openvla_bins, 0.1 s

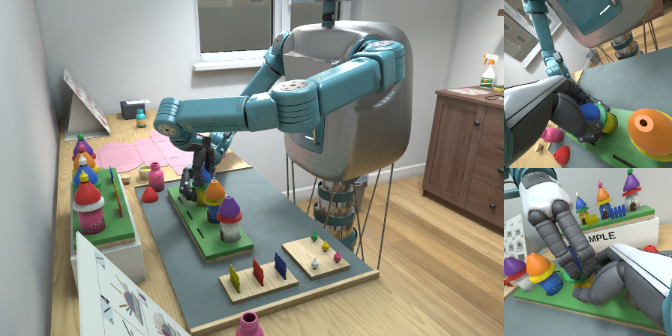R -132 69 1058, 33 76 -56, -93 15 -34, 37, tips 18 20 124, 20 72 125, 5 71 124. L -126 25 1040, 3 91 41, -33 39 -86, 38, tips 17 -19 124, 20 -71 125, 4 -74 126. Base. Camera 520, -1 -93 -37

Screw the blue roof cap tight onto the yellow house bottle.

128 128 128 128 128 128 58 128 128 128 128 128 128 128 128 128 128 128 128 128 130 128 62 128 128 128 128 128 128 128 128 128 128 128 128
